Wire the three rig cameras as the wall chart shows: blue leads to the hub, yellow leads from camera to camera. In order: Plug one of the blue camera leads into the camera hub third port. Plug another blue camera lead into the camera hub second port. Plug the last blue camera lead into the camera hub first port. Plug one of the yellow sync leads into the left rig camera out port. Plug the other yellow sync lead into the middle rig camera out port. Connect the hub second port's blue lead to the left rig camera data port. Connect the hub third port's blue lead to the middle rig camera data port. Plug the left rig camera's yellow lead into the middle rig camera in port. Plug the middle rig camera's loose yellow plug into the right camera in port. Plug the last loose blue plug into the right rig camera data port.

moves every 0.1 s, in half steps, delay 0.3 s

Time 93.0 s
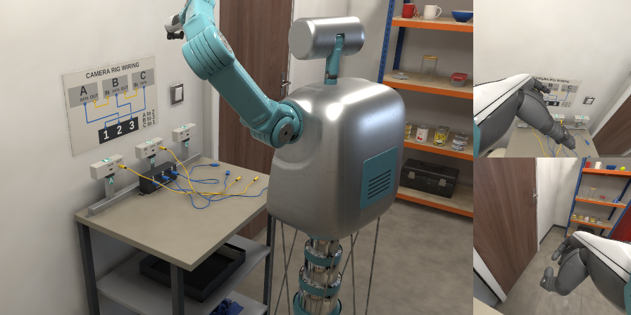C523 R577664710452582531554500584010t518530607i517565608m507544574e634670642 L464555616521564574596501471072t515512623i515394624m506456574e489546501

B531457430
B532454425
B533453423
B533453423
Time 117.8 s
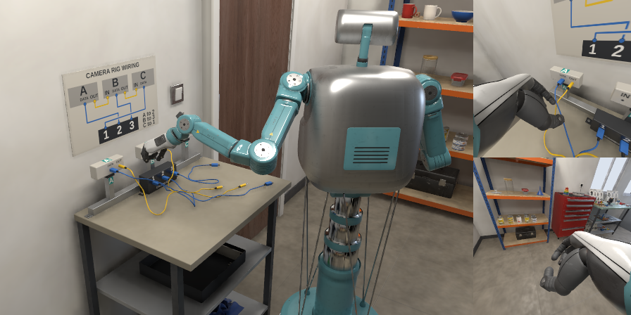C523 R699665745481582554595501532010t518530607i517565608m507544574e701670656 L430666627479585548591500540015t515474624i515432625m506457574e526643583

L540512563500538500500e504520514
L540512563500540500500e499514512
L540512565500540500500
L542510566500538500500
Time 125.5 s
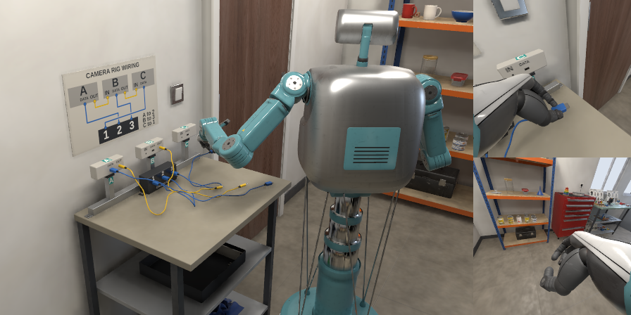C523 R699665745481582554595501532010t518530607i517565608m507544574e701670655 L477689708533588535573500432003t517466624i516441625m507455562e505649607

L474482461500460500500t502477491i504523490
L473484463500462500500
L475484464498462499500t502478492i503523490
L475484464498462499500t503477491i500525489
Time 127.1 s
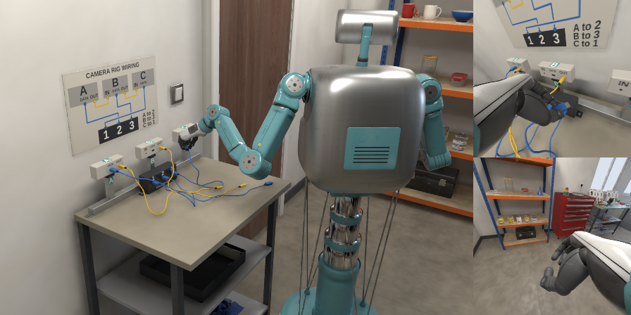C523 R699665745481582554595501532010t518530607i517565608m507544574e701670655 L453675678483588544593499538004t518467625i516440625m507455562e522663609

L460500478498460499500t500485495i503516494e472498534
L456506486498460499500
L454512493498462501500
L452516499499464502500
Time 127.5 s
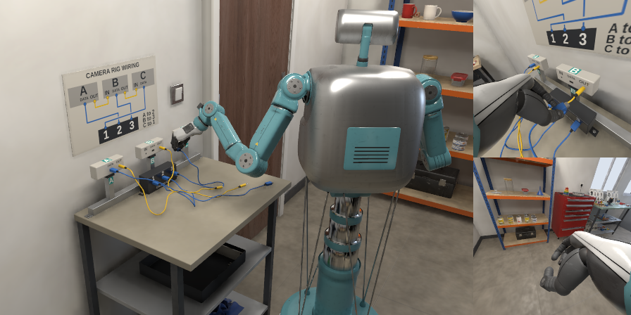C523 R699665745481582554595501532010t518530607i517565608m507544574e701670655 L445673671472588537578499562004t518466625i516440626m507455562e519664616

L446516506500466500500
L450512509500476500500
L466508511498488499500t500481493i503519492
L483504508t501478492i504522491
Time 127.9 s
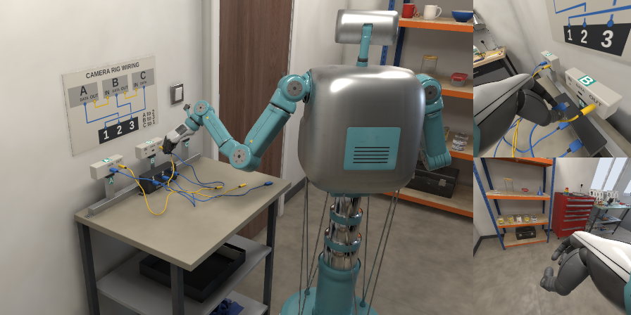C523 R699665745481582554595501532010t518530607i517565608m507544574e701670656 L435676670462588528559500581004t518467625i516441625m507455562e513663625

L493500504t500485495i503516494
hold
Li497517493
Lt502484495i500516494
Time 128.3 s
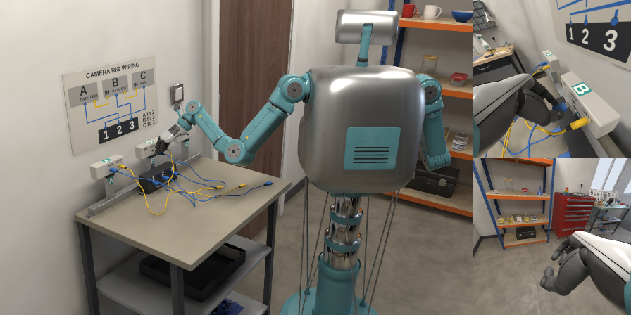C523 R699665745481582554595501532010t518530607i517565608m507544574e701670656 L428677671461589524551500586004t518467625i521441626m507455562e508661633

hold
hold
hold
hold
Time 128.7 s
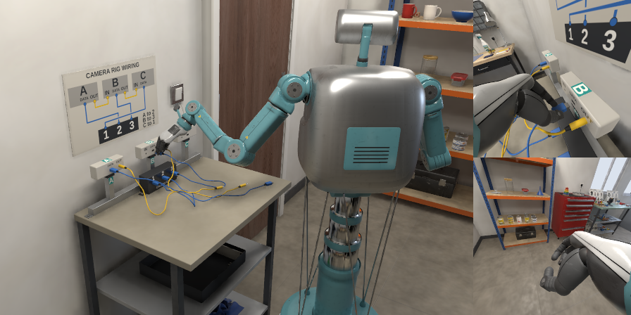C523 R699665745481582554595501532010t518530607i517565608m507544574e701670656 L428677672461589524552500586004t518467625i516441625m507455562e508661633

hold
hold
hold
hold
L497496503502502501500
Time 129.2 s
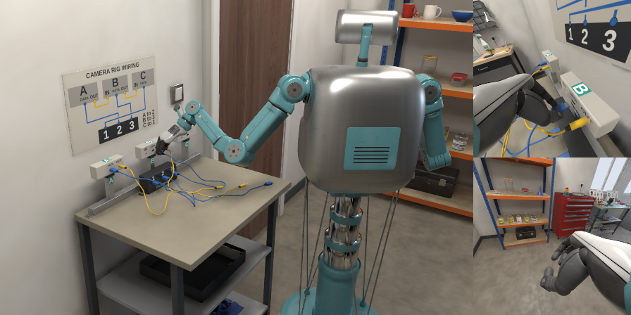C523 R699665745481582554595501532010t518530607i517565608m507544574e701670656 L428677672461589524552500586004t518467625i516441625m507455562e508661633

L492494506502504501500
L490494506
L492498506
L492500506e492492500
L493500504499498502500
L493500504499496502500
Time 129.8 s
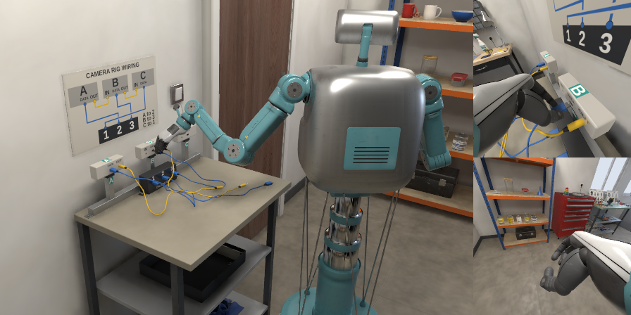C523 R699665745481582554595501532010t518530607i517565608m507544574e701670656 L427677672461589525553499585004t518467625i516441625m507455562e508661633

L494500507500494500500
L495500505t501482494i503517493
Lt502479493i504520492
Lt502476491i504524490
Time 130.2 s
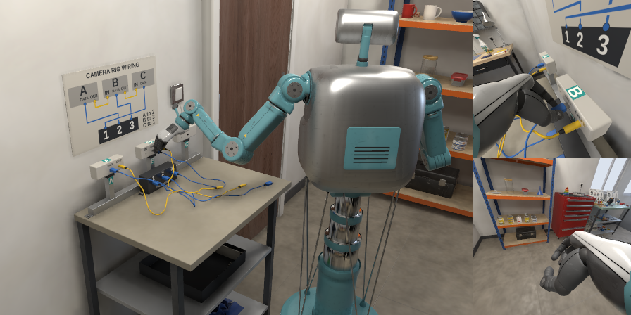C523 R699664745481582554595501532010t518530607i517565608m507544574e701670655 L426677673460588524552500585004t517467625i516441625m507455562e506660634

Lt503473489i505526488
Lt503471488i503530485
Lt505468485i505533482
Li507532483
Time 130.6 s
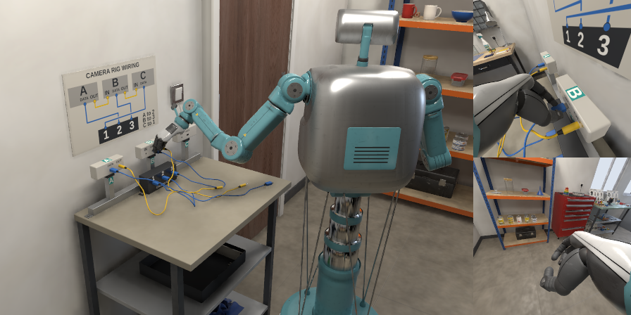C523 R699665745481582554595501532010t518530607i517565608m507544574e701670655 L425677673460589523550500586003t517466624i518440626m507455562e506659635

hold
hold
L495500505502494499500
L490500507502490499500
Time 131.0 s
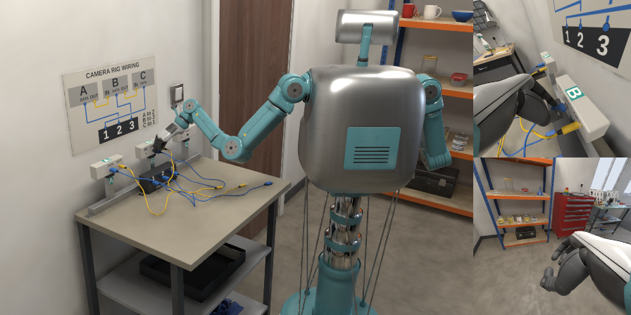C523 R699665745481582554595501532010t518530607i517565608m507544574e701670655 L425677674460589524550500586003t517466624i516441625m507455562e506659635

L487500509504488499500
L487502511505488497500
L488502513505484497500
L487502515504484499500
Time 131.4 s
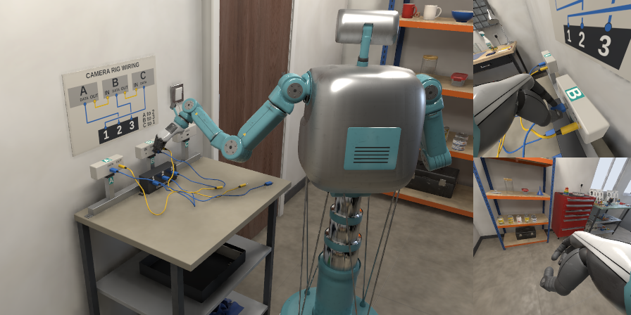C523 R699665745481582554595501532010t518530607i517565608m507544574e701670655 L425677674460589523547499588003t516466624i516441625m507455562e505659637

L485502510504496499500
L482504503504506499500
L486502506504500501500t509469486
L490502514502488501500
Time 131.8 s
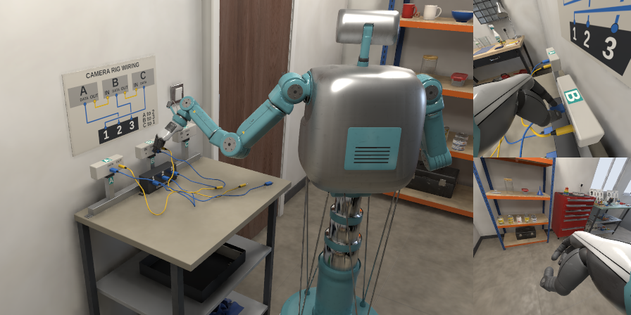C523 R700665745481582554595501532010t518530607i517565608m507544574e701670655 L424676675459589521537495593003t514465624i516440625m507455562e504658642

L488502513
L487502511502500501500t507469485
hold
hold
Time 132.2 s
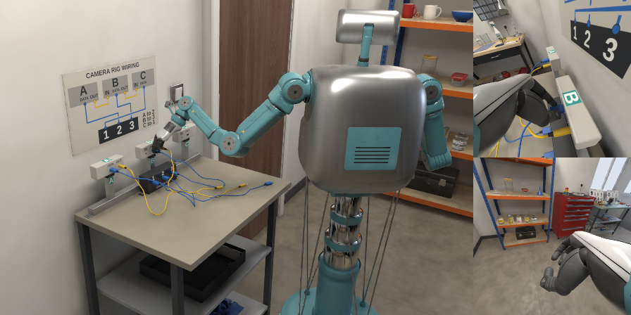C523 R700665744481582554595501532010t518530607i517565608m507544574e701670655 L423676675459589521535494594002t512465624i516440625m507455562e503657644

hold
hold
L497504503499510502500
L500504500497518503500
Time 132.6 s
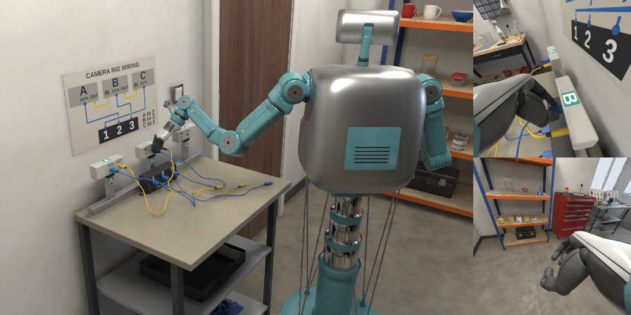C523 R700665745481582554595501532010t518530607i517565608m507544574e701670655 L423676676459589521534493594001t509464623i515440625m507455562e503657644

L505502497495520505500
L507502496495516503500
L505502497498510501500
Lt506472488i506530486
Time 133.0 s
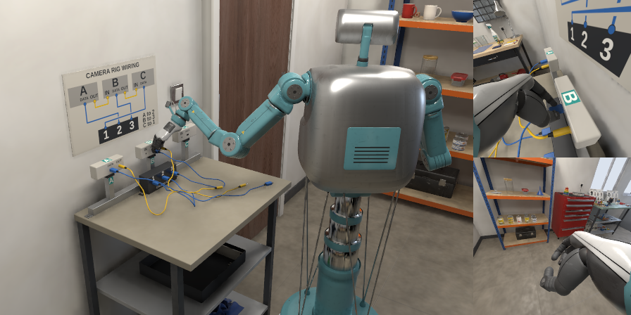C523 R699665745481582554595501532010t518530607i517565608m507544574e701670655 L423676675460589523541495591002t511464623i516440625m507455562e504658642

Lt506469486i507532484
hold
Lt505468485
L500500500t503483494i503517494
